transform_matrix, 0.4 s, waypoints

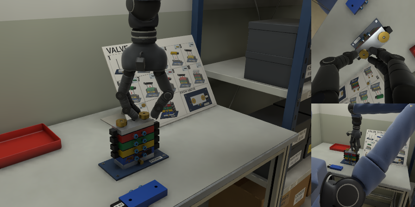R 629 -179 139, 0 0 -100, 84 54 0, 28, tips 0 -26 176, 15 25 178, -15 25 178. Base. Camera 152 331 427, 61 -71 -36, -76 -65 0
matrix: -0.543 0.840 0.002 0.629 0.840 0.543 0.000 -0.179 -0.001 0.002 -1.000 0.139; gripper: 0.028; thumb: 0.000 -0.026 0.176; index: 0.015 0.025 0.178; middle: -0.015 0.025 0.178
base: 0.000 0.000 0.000

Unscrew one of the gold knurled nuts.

matrix: -0.543 0.840 0.002 0.628 0.840 0.543 0.000 -0.178 -0.001 0.002 -1.000 0.138; gripper: 0.020; thumb: 0.000 -0.022 0.177; index: 0.015 0.019 0.178; middle: -0.015 0.021 0.179
